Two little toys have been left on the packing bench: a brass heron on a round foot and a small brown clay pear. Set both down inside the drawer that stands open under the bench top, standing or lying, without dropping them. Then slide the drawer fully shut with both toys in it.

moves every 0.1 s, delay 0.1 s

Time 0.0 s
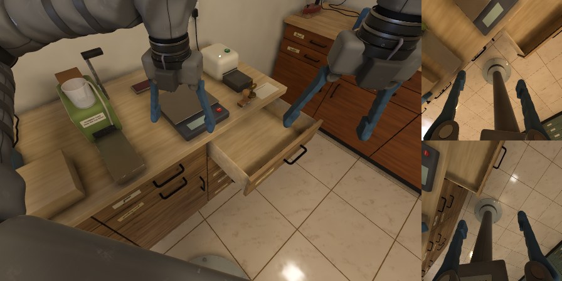C551 R556569312500600500597500474124e628520272 L484582329500600500597500475124e403534332

hold
L499502506501499500500
L498504514502498500500
L495508530505497501500
L493512546507495501460
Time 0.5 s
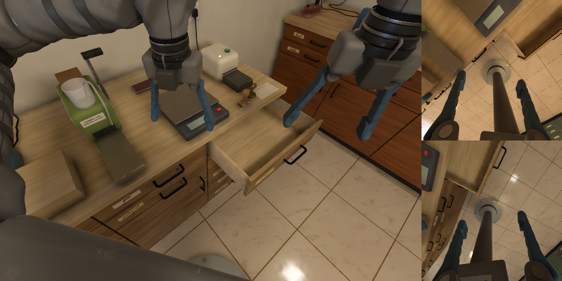C551 R556569312500600500597500474124e628520272 L484583332500600502597501476124e402535332

L490516561509494502460
L488519571511492502465
L487521578512492502500
L487521580513491501500
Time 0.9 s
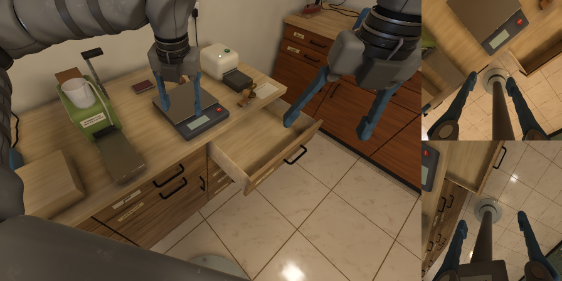C551 R556569312500600500597500474124e628520272 L481588354497599512599504484073e401535331

L487521581514491501500e504513504
L487521581514491501500e506516506
L487521581514491501500
L487521581514492500500
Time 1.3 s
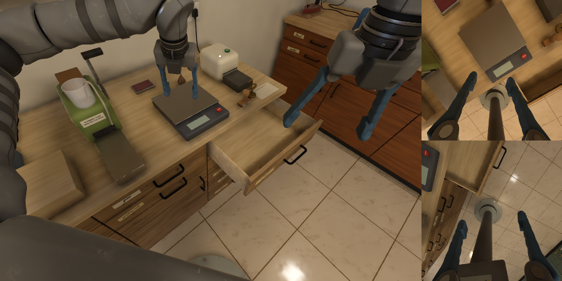C551 R556569312500600500597500474124e628520272 L477595380495597525600507495073e403540333

L487521581515492500500
L487521581515492500500
L487522581515492499500
L487522581515492499500e522515510
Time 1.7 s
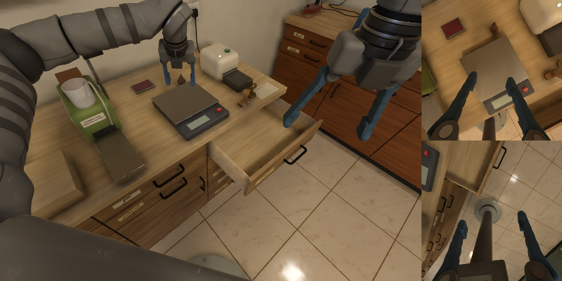C551 R556569312500600500597500474124e628520272 L473602407492592538600506506073e409545336

L487522580515492498500e526517510
L488522580514492498500e531520511
L488524576514493498500e535524510
L489527570512494498500e538522510
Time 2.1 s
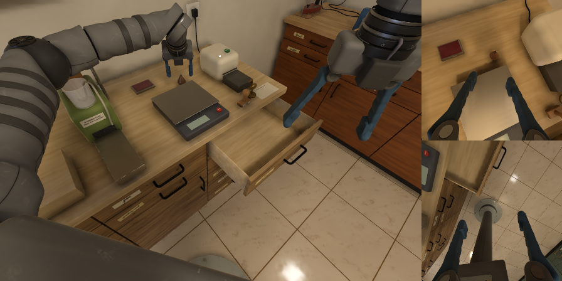C551 R556569312500600500597500474124e628520272 L469609433490586550599503515073e419551340

L491527555510496499500e534519507
L494525538
L497519521505499500500
L499512511
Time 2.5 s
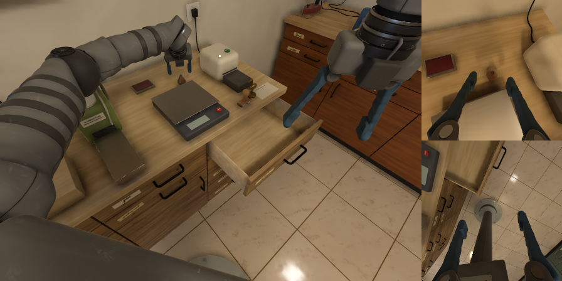C551 R556569312500600500597500474124e628520272 L467617447488582556598501519073e428555341

hold
L501502502
hold
hold
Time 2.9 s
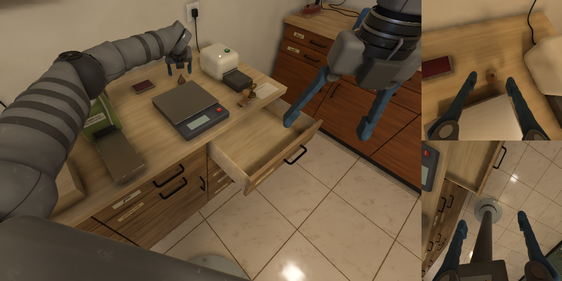C551 R556569312500600500597500474124e628520272 L467619449488581558598500519073e430557342

hold
L500507502
L499514506
L499526510
L499533513
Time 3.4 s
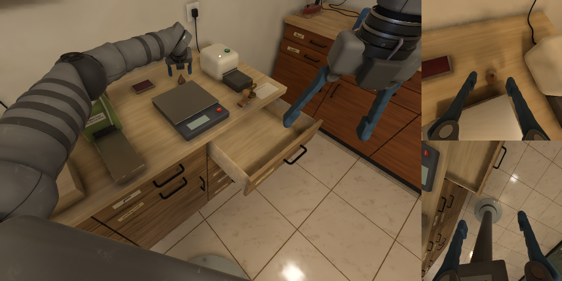C551 R556569312500600500597500474124e628520272 L467622450488581558598500519073e432560342

L499533513
L499529511
L499522509
L498518507
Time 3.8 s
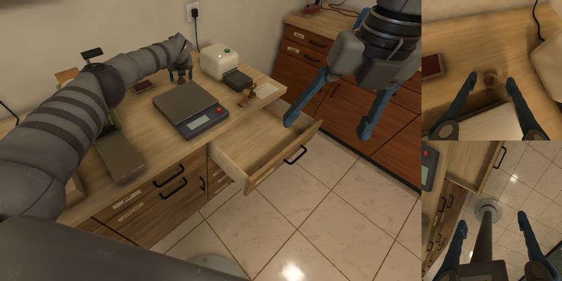C551 R556569312500600500597500474124e628520272 L467631454488581557598500519073e440565341

L499511505
hold
hold
L499500501500500500460
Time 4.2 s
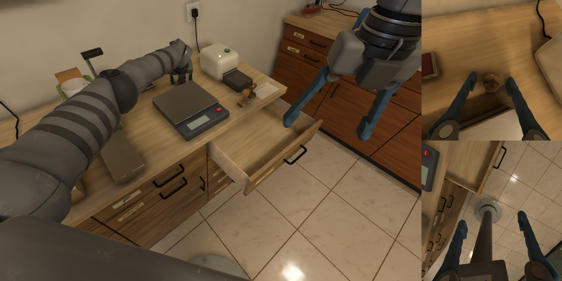C551 R556569312500600500597500474124e628520272 L466636456488581558598500519073e446568341

L500500501500500500460
L500500500500500500460
hold
L500500500500500500460
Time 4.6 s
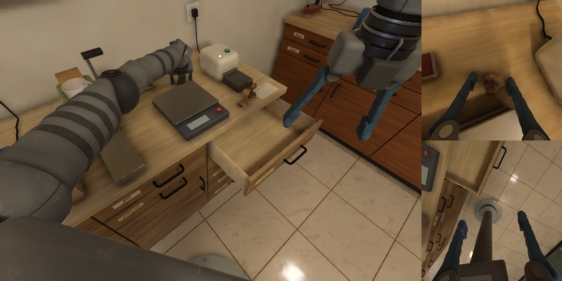C551 R556569312500600500597500474124e628520272 L466636456488581558598500519066e446568341

L500500500500500500460
hold
L500500500
hold
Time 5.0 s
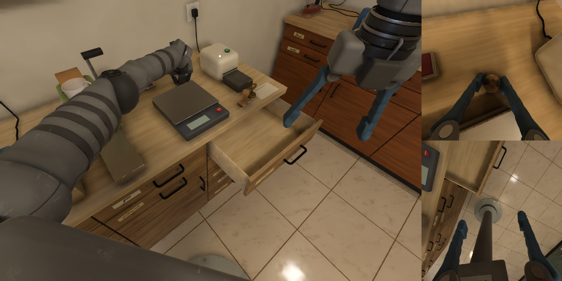C551 R556569312500600500597500474124e628520272 L466636456488581558598500519040e446568341

hold
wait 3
L501491498
L501480496
L503462491
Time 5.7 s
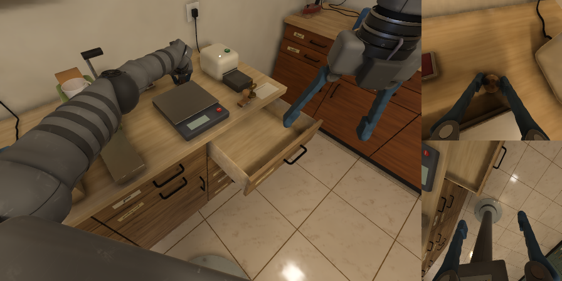C551 R556569312500600500597500474124e628520272 L466635456488581558598500519040e444566341

L507450485
L517443477499502500500
L528445469497503500500
L542455461496505500500
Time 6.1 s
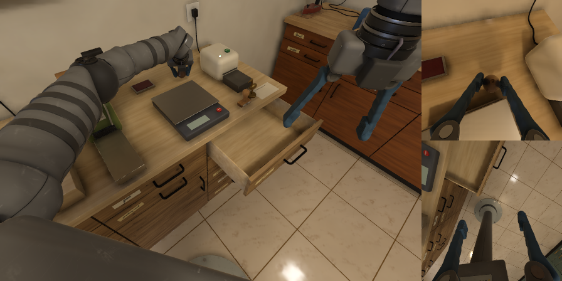C551 R556569312500600500597500474124e628520272 L468621452488580558598500519040e435559342

L553468456495507500500e495478500
L562482453495508500500
L567492452495509500500
L570498452495509501500
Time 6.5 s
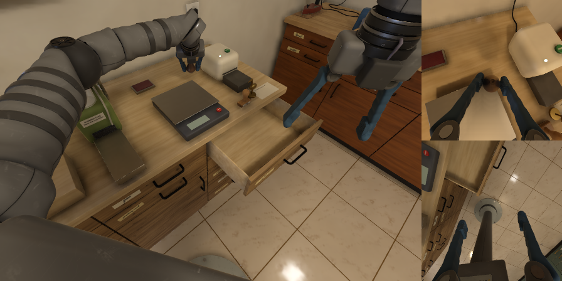C551 R556569312500600500597500474124e628520272 L486609436493583555599501511040e432549342

L570499451496510501500
L570500451496510500500
L570500451496510500500
L570501452496510500500e535498501
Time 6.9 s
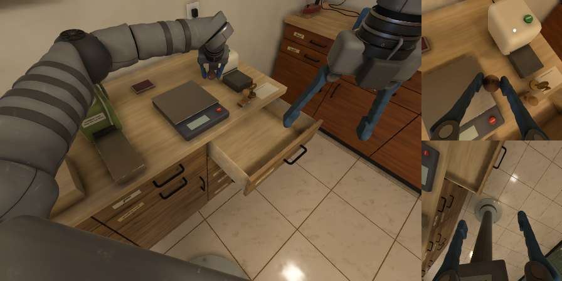C551 R556569312500600500597500474124e628520272 L509608420498585552600502500040e440547342

L570501452496510500500e539500500
L569505452496510500500e540503498
L568510453496510500500e541505497
L564524456496511499500
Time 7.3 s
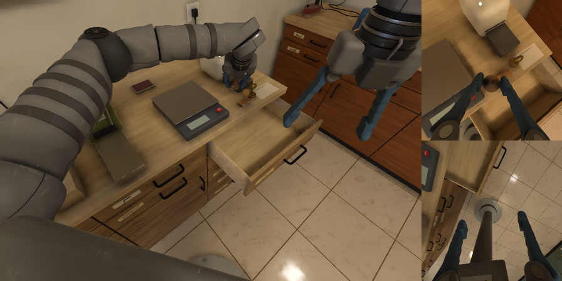C551 R556569312500600500597500474124e628520272 L531609404503587549599502489040e453547342

L557538461497511499500
L544556469497510499500
L531568478498509499500
L518577487498507499500e513550492
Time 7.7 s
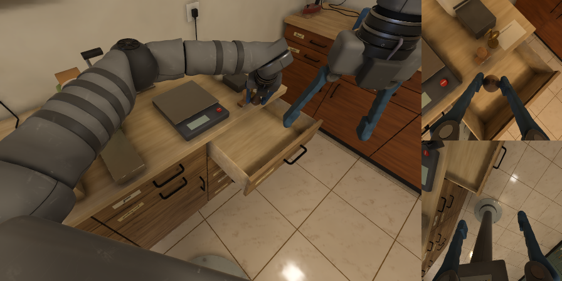C551 R556569312500600500597500474124e628520272 L549622391509589544597502477040e464556340

L508581494499506499500e507553491
L502579498499505499500e505552489
L499573499500504499500
L499558500500504499500e505531490
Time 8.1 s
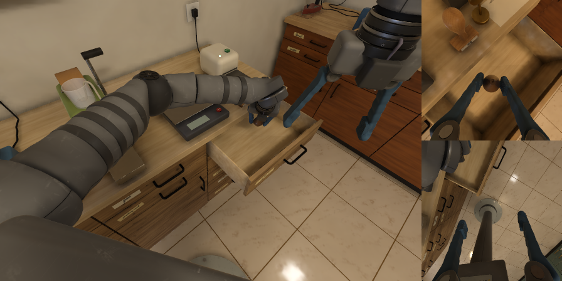C551 R556569312500600500597500474124e628520272 L552648389512590542596501471040e467572336

L499542500e506517493
L499524501
L499512500
L500505500
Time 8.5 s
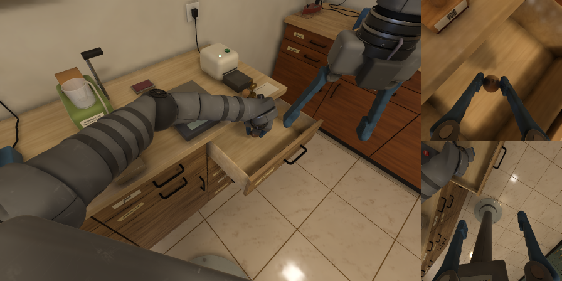C551 R556569312500600500597500474124e628520272 L552662389514590542595500468040e468577335

hold
hold
hold
L500507500
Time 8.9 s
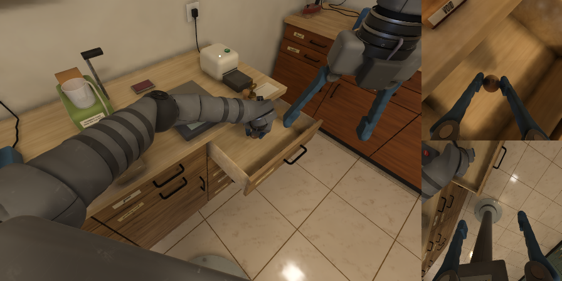C551 R556569312500600500597500474124e628520272 L552663389514590542595500468040e469577335

L500516500
L500528500
L500534500
L499533500
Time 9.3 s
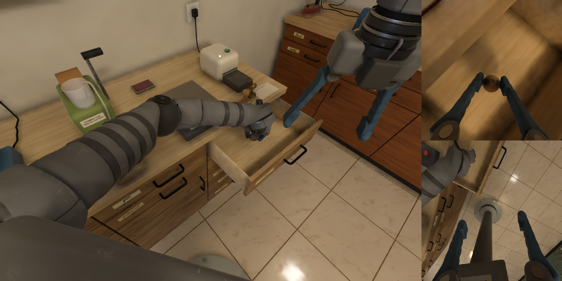C551 R556569312500600500597500474124e628520272 L552670389514590541595500468040e471582332

L499528500
L500521500
L500515500
L500509500
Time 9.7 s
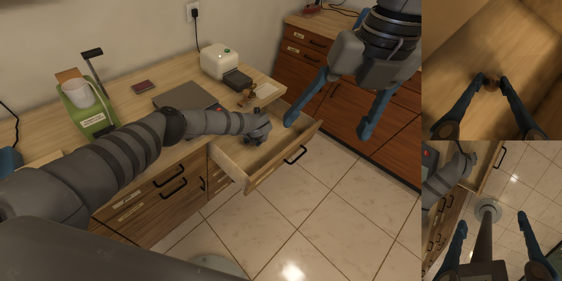C551 R556569312500600500597500474124e628520272 L552678389514590541595500468040e473586329

hold
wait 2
L500503500500500500536
hold
hold
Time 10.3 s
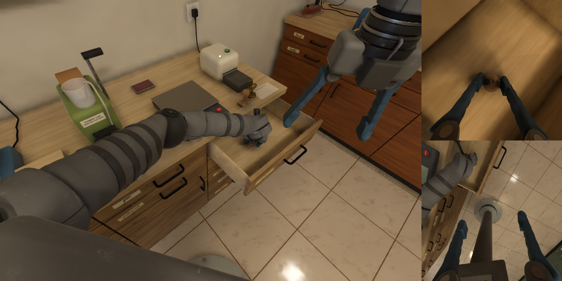C551 R556569312500600500597500474124e628520272 L552678389514590542595500468040e473587329

hold
L500501500
hold
hold
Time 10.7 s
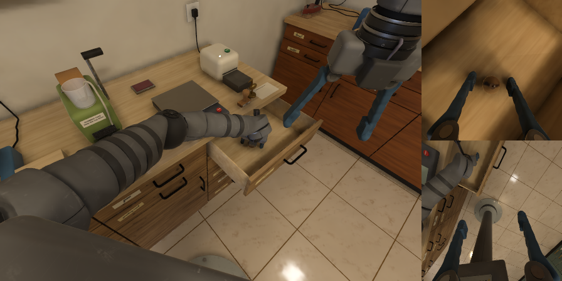C551 R556569312500600500597500474124e628520272 L552679389514590542595500468076e474587329

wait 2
L499491497
L498480495
L497462492500498499500
L496448490499494497468
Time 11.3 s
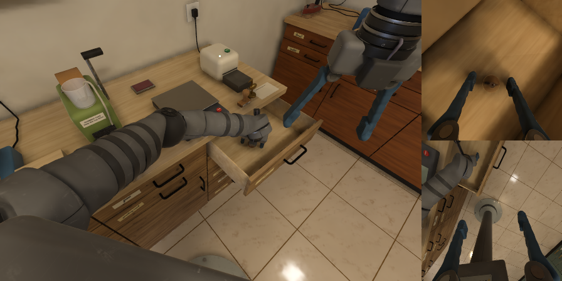C551 R556569312500600500597500474124e628520272 L552675388514590542595500468076e470584332

L498436491498485492500e474467519
L499427495497476486500e475462518
L500423498497469482500e477460515
L500421501497466480500
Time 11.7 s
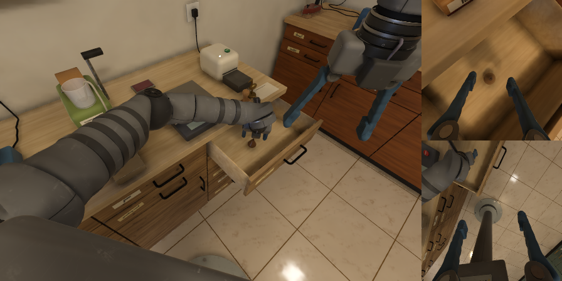C551 R556569312500600500597500474124e628520272 L551655386516589543598489485074e462572338

L500425502496465479500
L500430505495465478500e485465508
L499438507495465478500e487471506
L499446510495466477500e488478504
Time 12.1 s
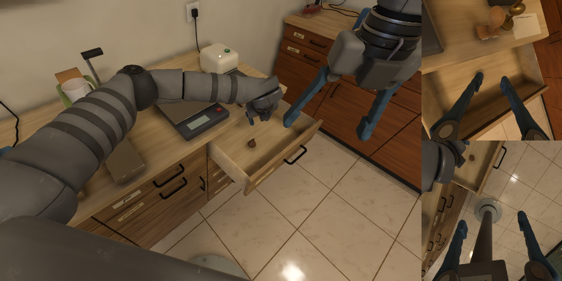C551 R556569312500600500597500474124e628520272 L551630386520586546591466524044e456560341

L498455513495466477500e489484503
L498464517495467477500e491488502
L497472521494467477500
L497479524494467476500e493499501
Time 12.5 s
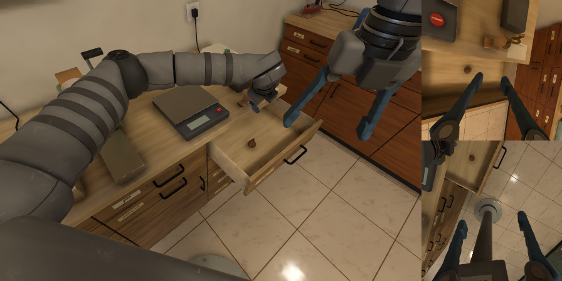C551 R556569312500600500597500474124e628520272 L551616391523584550564448557044e453556342

L496486526493467476500e493502501
L496489527494468475500
L496490527493468475500e494506500
L496491527493469475500e495505500
